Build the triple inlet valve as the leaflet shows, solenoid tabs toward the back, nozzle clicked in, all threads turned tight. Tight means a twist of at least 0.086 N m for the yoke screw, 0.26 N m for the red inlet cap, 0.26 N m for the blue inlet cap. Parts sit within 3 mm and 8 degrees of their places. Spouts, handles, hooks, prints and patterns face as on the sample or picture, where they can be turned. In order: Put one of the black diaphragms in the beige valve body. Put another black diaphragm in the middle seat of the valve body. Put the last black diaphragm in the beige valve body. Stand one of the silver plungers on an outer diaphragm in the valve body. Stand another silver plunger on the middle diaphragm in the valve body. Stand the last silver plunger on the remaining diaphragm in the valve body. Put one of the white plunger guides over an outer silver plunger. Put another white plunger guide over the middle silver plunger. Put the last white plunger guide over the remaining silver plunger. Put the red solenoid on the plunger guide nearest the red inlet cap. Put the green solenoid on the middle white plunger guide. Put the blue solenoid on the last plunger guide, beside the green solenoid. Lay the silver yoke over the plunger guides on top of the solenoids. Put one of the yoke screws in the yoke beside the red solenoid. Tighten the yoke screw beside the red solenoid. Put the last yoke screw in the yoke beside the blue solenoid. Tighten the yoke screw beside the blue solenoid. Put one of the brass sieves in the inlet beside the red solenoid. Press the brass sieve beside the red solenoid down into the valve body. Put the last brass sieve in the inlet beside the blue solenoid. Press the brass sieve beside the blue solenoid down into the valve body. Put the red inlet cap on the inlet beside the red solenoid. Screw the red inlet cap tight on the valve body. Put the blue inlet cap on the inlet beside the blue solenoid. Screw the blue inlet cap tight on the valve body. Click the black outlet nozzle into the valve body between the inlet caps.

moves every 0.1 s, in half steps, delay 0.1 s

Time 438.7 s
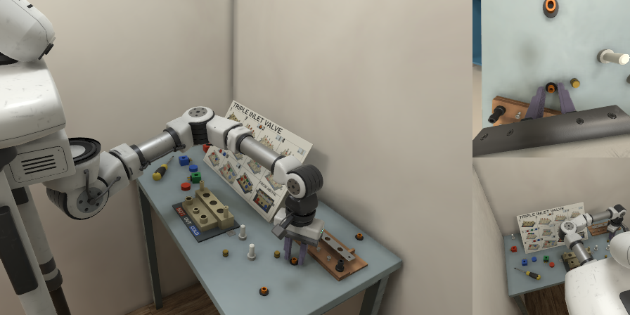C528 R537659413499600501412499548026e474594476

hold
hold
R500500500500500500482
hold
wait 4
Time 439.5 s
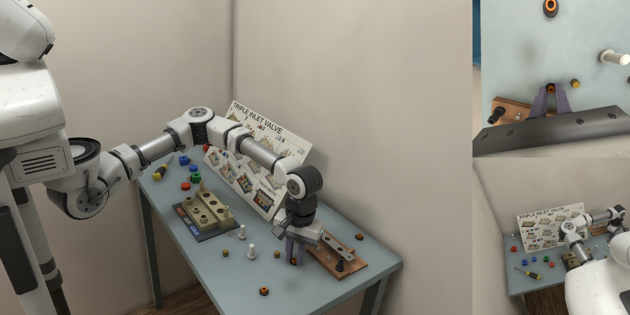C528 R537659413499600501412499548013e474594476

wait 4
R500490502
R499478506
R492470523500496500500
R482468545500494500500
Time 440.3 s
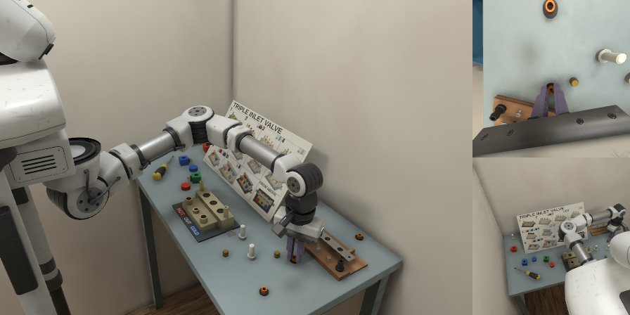C528 R537657413500600501412499548012e473593476

R465468569500490500500
R453470581500488500500
R442474585500488500500
R438476584500488502500
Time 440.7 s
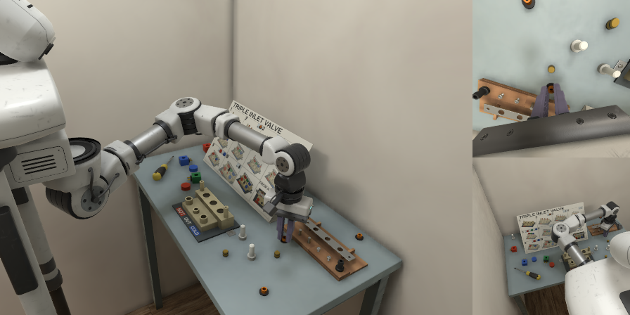C528 R530651426500600500409500542012e462589485

R432478581500488502500
R431480579500488500500
R427482578500488500500
R423484575500488502500
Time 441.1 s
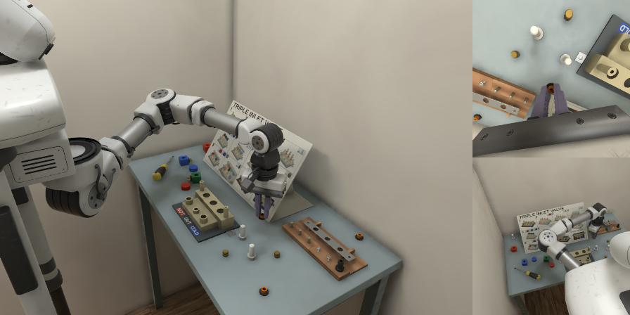C528 R514645446500600500406500533012e437586498

R420486571500488502500
R418488568500488502500
R415490564500488500500
R415494562502488500500
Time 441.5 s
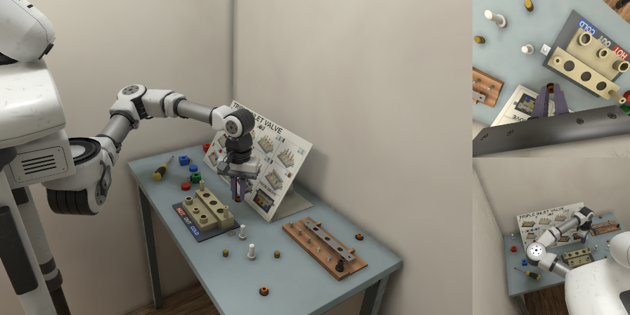C528 R499643459500600500403500525012e420586502

R419500554502490502500
R429508546500492502500
R445518533500494500500
R462524521500496500500
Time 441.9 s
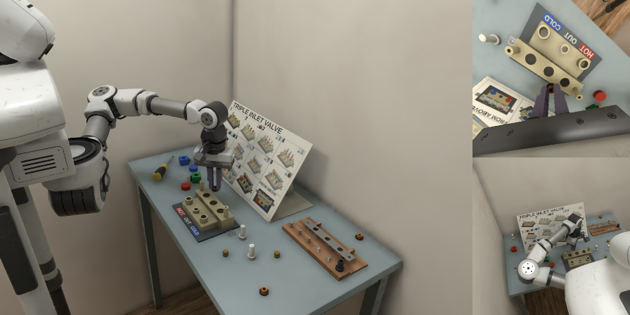C528 R482643470500600500402500518012e398588502

R480524509
R493518503
R500510500
hold
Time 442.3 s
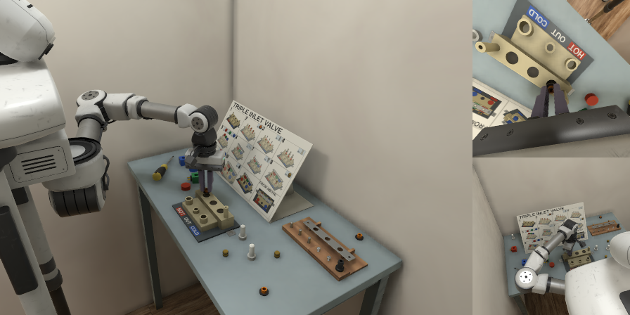C528 R477647473500600500401500517012e391591502

hold
R500504500
R498510500
R498512500
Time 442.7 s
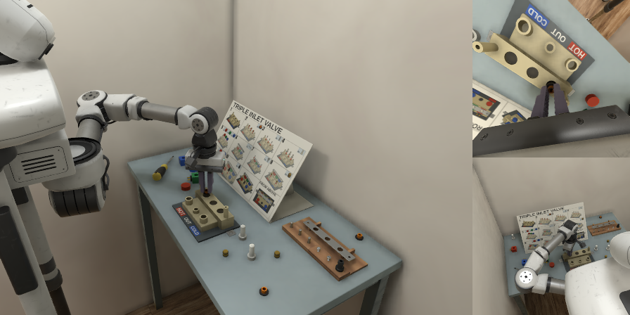C528 R477648473500600500401500517012e391591502

R500512500
R502512500
R500512500
R500512500
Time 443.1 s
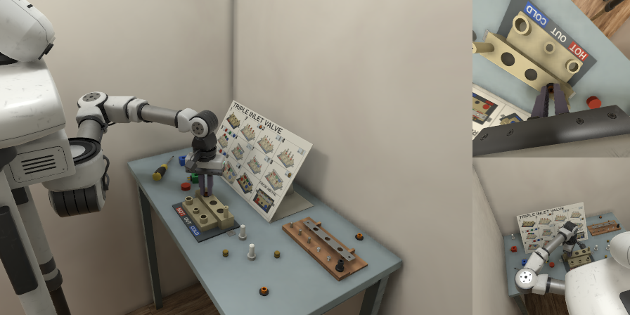C528 R477650473500600500401500517012e391592502

R500512500
R500516500
R500518500
R500520500
R500518500
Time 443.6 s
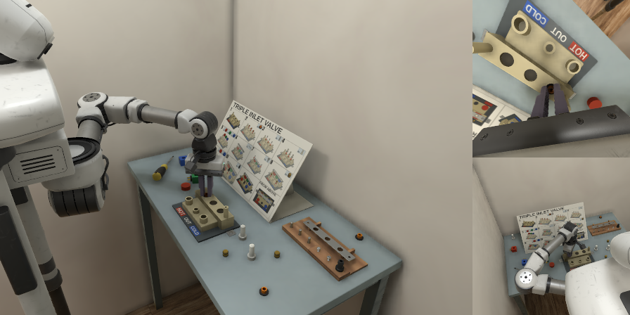C528 R476651473500600500401500517012e391592502

R500512500
R500504500
R500502500
hold
hold
R500502500500500500514
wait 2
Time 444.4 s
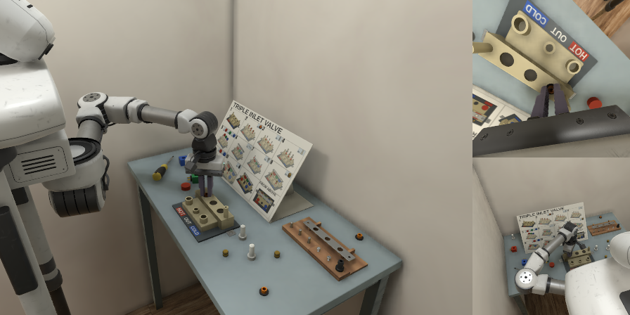C528 R476651473500600500401500517012e391592502

hold
hold
hold
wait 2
R500490500
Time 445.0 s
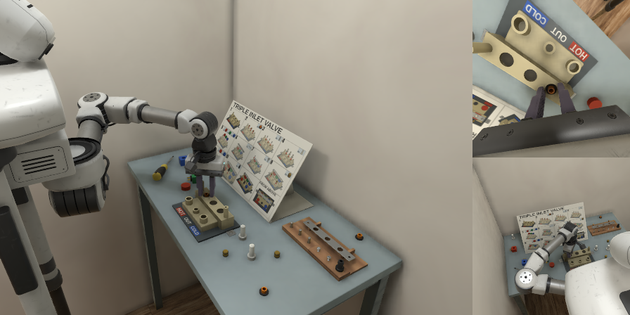C528 R476651473500600500401500517026e391592502

R502476498
R507458485
R516446466
R527448440
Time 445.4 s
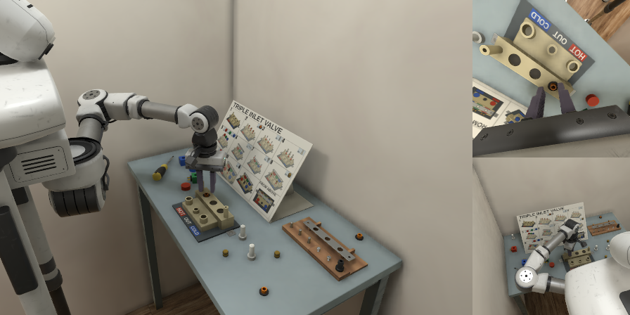C528 R478645471500600500401500517026e392590502

R538460415
R544474404
R547484401
R547490401
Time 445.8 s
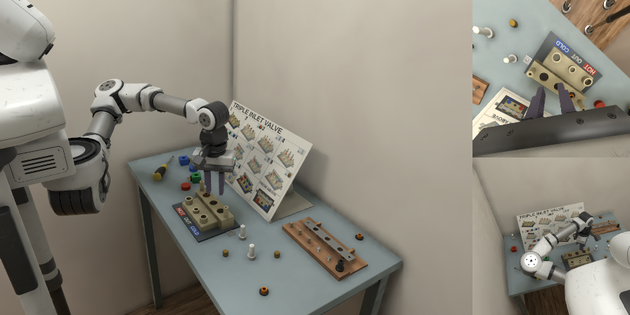C528 R487637451500600500401500516026e412580501

R547494399500498500500e614500486
R547498399e618506479
R547502401e612496468
R547502401e608490457
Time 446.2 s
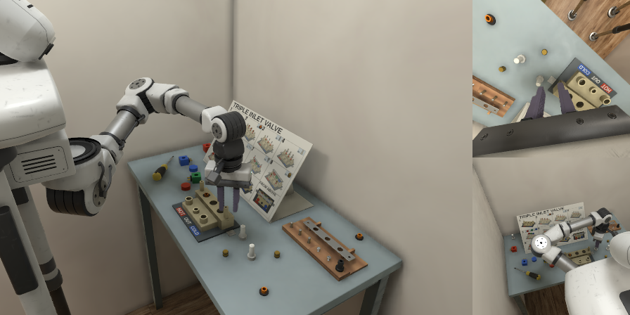C528 R496636432500600501401499516026e431580497

R547506401e614516454
R547510401e611522447
R546516403
R544522402500500500500
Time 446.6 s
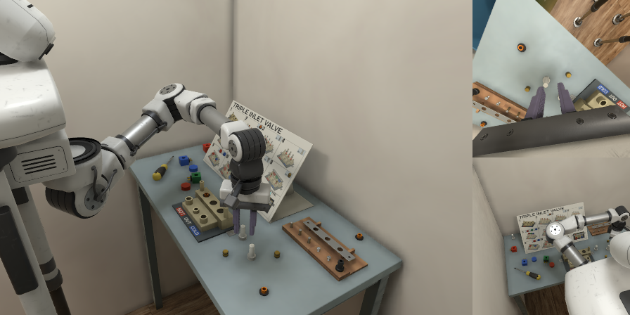C528 R506638411500600501401499516026e455581488

R544530406
R539544422
R529554440
R517556464
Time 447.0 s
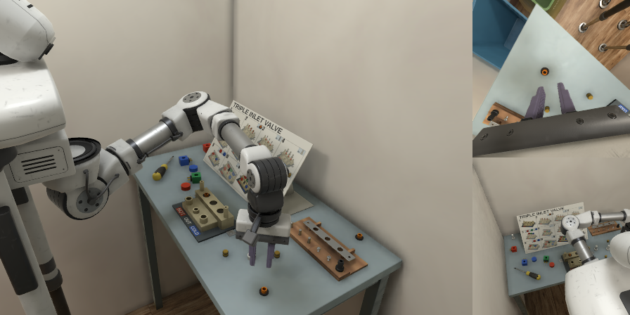C528 R515645393499600502401499516026e473582473

R507552485
R503538496
R502522498
R500510500
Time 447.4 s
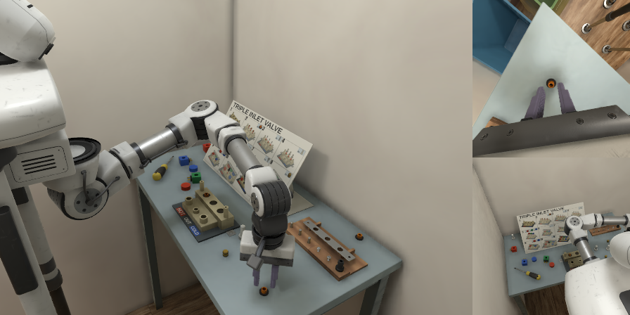C528 R517655389500600501401499516026e478587469

hold
hold
hold
R500510500
R500520498
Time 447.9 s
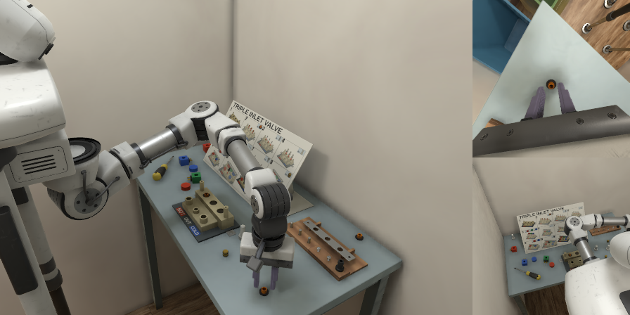C528 R516656389500600501401500516026e478587469

R500520498
R500512500
R500506502
hold
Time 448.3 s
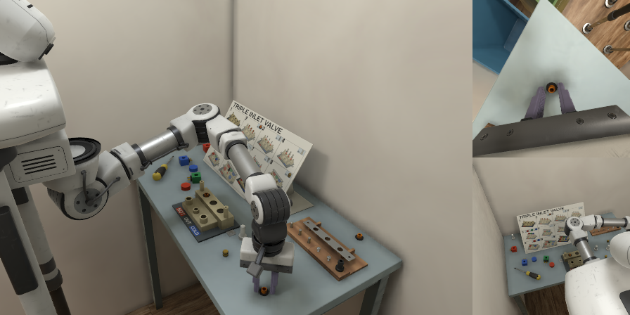C528 R517659389500600501401499516026e478589469

R500500500
hold
hold
R500500500500500500482
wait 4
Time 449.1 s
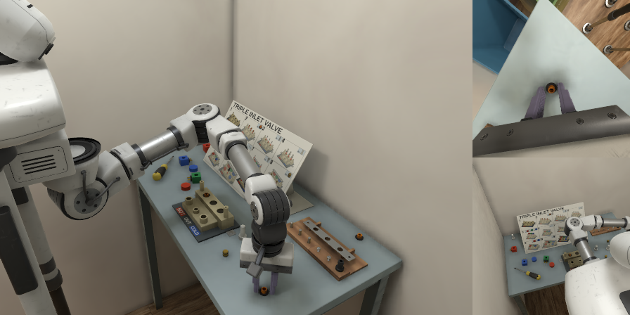C528 R517659389500600501401500516026e478589469

hold
hold
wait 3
R500488500
R500474502
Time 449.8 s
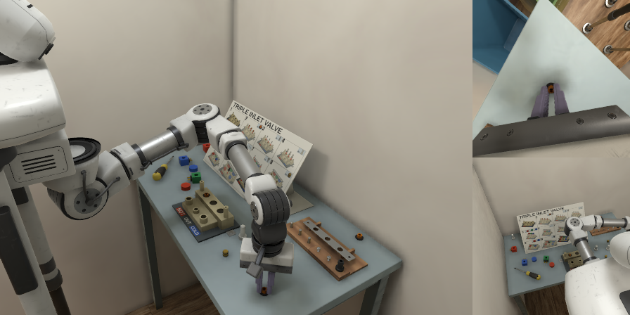C528 R516659389500600501401499516012e478589469

R497452508
R490434519
R480426541
R470432566
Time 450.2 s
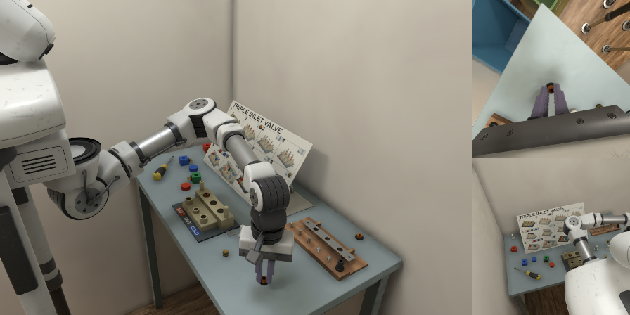C528 R516650391500600501401500516012e476585471

R462448587500500500500
R458464596
R455478600
R455486600
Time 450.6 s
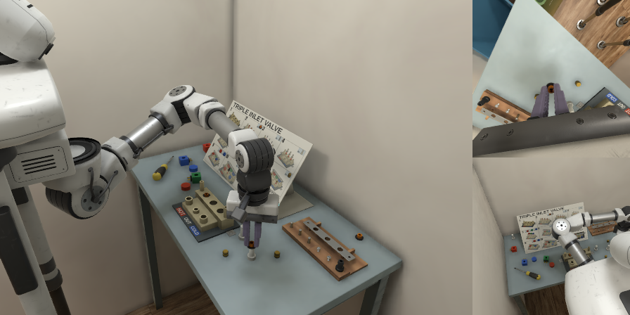C528 R508638408500600501401500516012e460580484

R453492601
R453496601
R455500602
R455504602
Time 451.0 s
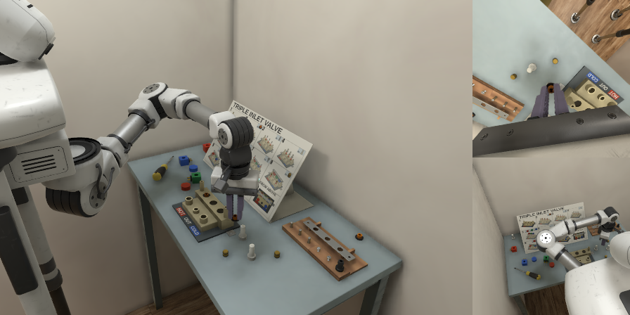C528 R498636429500600500401500516012e438583496

R455508602
R455512600
R461520590
R466530577
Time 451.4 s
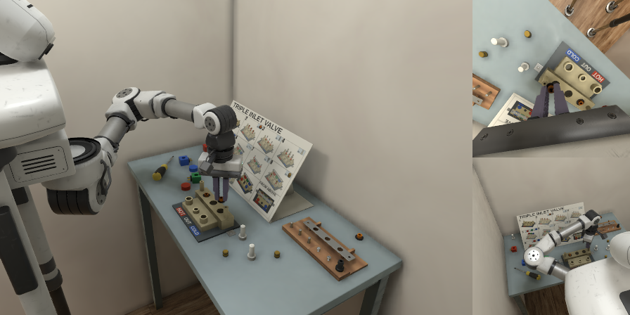C528 R488638451500600500401500516012e416589503

R476538555
R486542532
R496534513
R499524504
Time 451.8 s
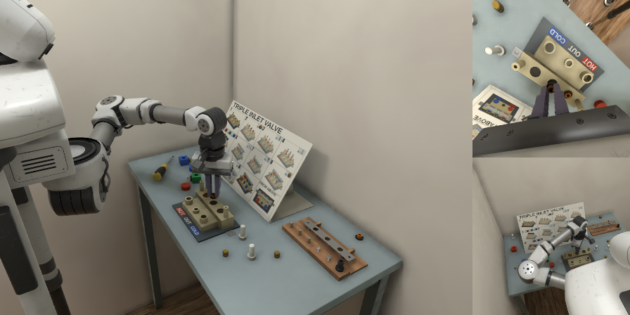C528 R483645463500600500401500516012e404596504

hold
hold
R500500500
hold
hold
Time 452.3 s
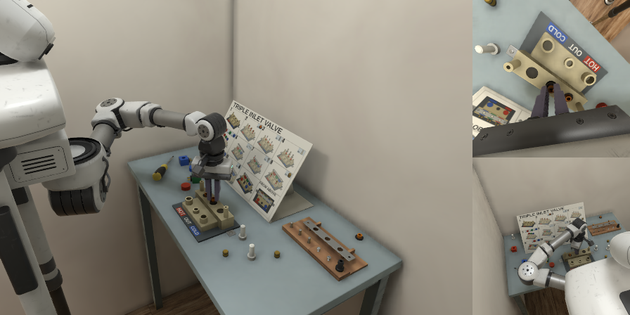C528 R482648463500600501401499516012e403598505

R500502498
R500506498
R500510500
R500510500
R500510500
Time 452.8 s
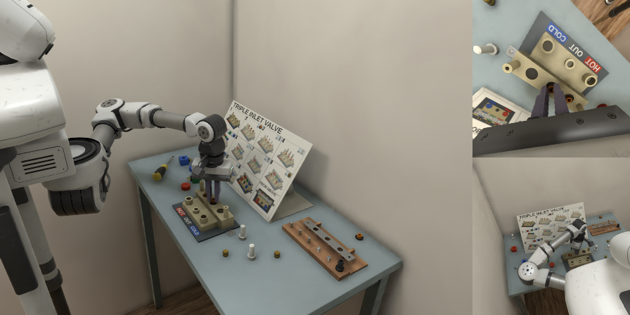C528 R483649463500600501401499516012e403598505

R500512500
R500512500
R500512500
R500516500
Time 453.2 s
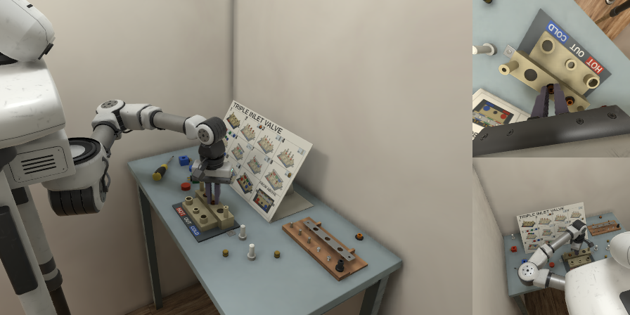C528 R483651463500600501401500516012e403599505

R500520500
hold
hold
R500512500
R500504500
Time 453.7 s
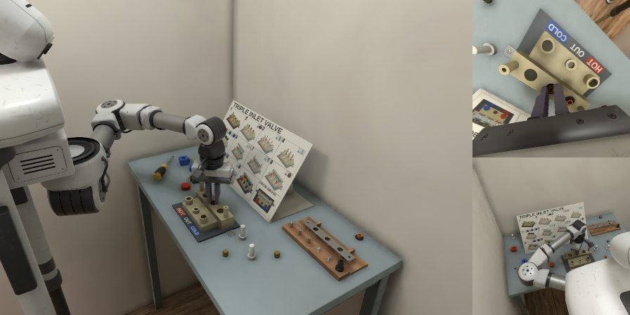C528 R483651463500600501401500516012e403599505

hold
hold
hold
R500500500
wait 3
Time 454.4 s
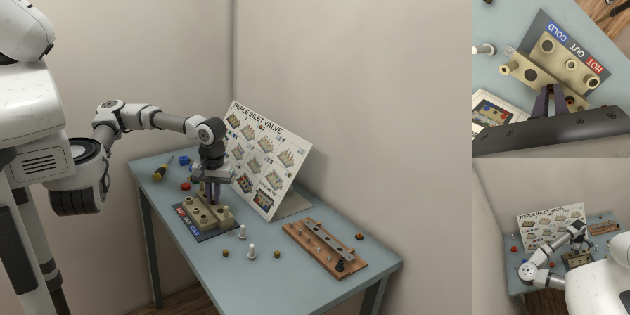C528 R483651463500600501401499516012e403599505

R500500500500500500514
hold
hold
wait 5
R500492500
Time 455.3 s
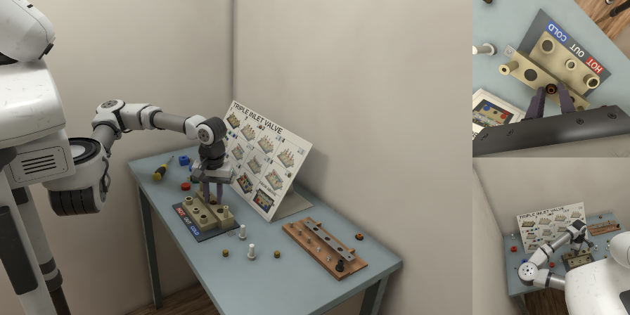C528 R483651463500600501401499516026e403599505

R502482498500502500500
R518472489502508498500
R536470480506514499500
R558476472509520498500
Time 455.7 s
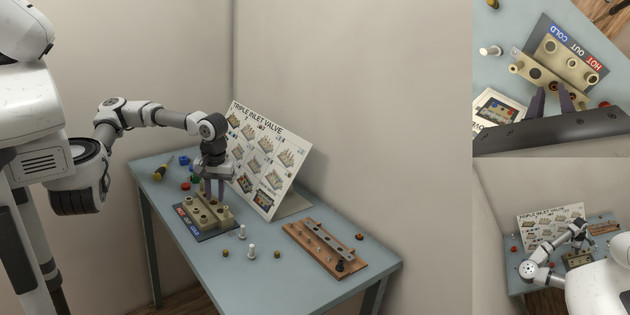C528 R485647462500600502402500519026e405597505

R573486467511524498500
R583492466511526496500
R590494466511526496500
R594494466511526496500
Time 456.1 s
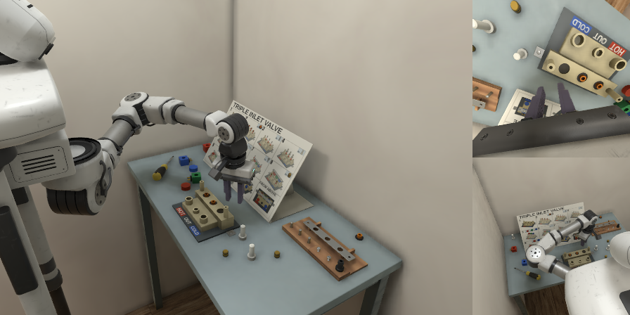C528 R501644455503600509407499536026e423592503

R598496467511526494500
R599498469509526494500
R603500470510526492500
R605500470510526492500
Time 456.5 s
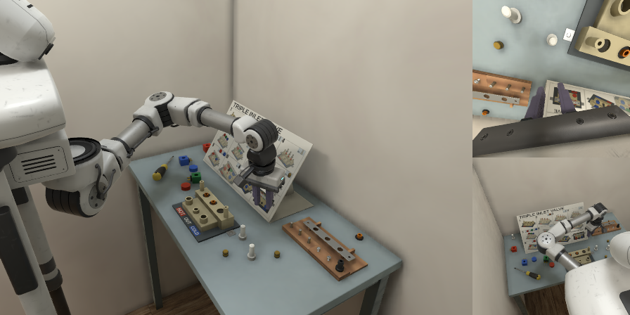C528 R522643448508598516415499553026e444589496

R607502471510526492500
R609504473508526491500
R609504473508526491500
R608506475508524491500
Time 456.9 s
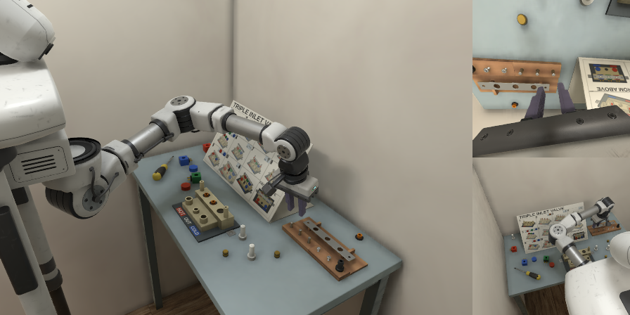C528 R545643442517597519427499568026e461589486

R610508477508524491500
R611512480508524491500
R607518481506522491500
R598524485504518491500
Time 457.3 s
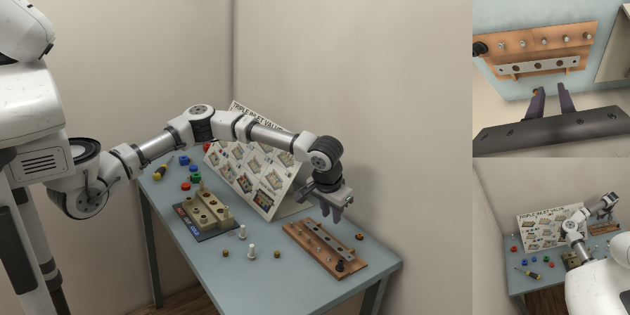C528 R568645437525594521440498580026e475592474

R585528493503514492500
R563532499503510494500
R542536504503506496500
R523530506
